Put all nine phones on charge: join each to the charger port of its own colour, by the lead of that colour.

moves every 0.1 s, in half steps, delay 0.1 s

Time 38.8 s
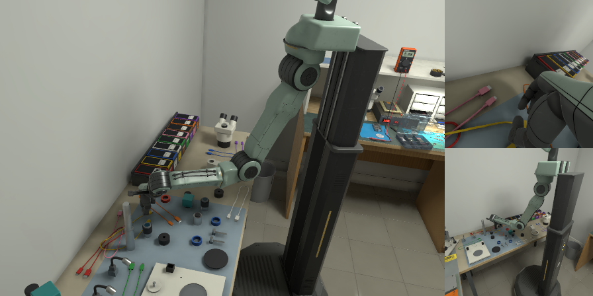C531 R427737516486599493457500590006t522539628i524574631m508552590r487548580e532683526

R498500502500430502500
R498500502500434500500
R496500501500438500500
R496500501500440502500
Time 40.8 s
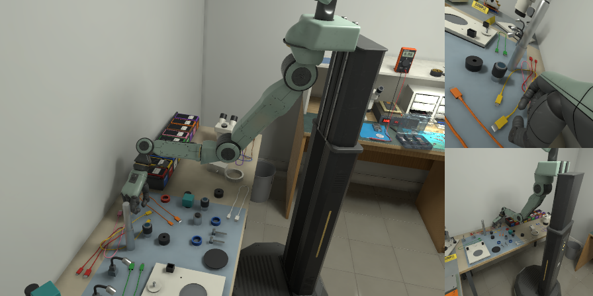C531 R425737515513599496467500405006t522539628i524574631m508552590r487548580e507671544

R498496498500462498500
R500498500500478500500
R500500500500492500500
hold
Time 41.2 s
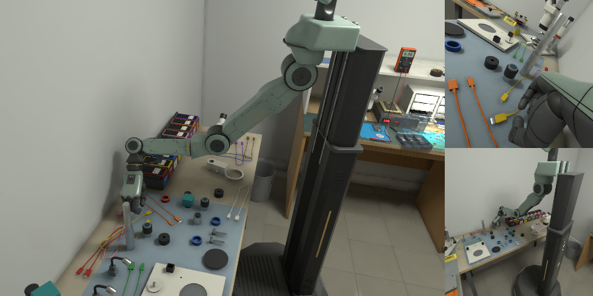C531 R424736515514599498486500401006t522539628i524574631m508552590r487548580e500664544

hold
R502502498500494502500
R505504497499486504500
R505506495499478504500
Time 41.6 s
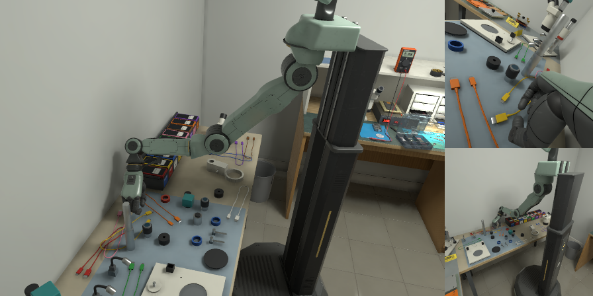C531 R425737515513599499491500400006t522539628i524574631m508552590r487548580e499664543

R506508493499472506500
R508508491500468508500
R510508490500466508500
R510508490499468506500
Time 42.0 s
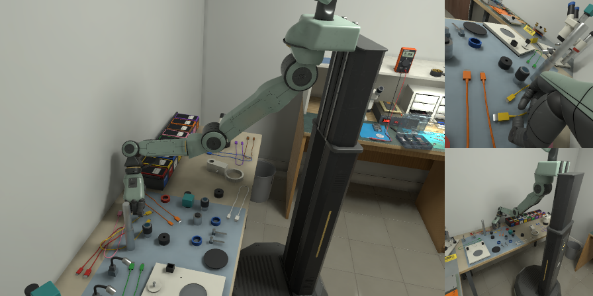C531 R426739513508600501512500401006t522539628i524574631m508552590r487548580e496661542

R508510493499472506500
R505514497499478504500
R505520497500486502500
R500520498
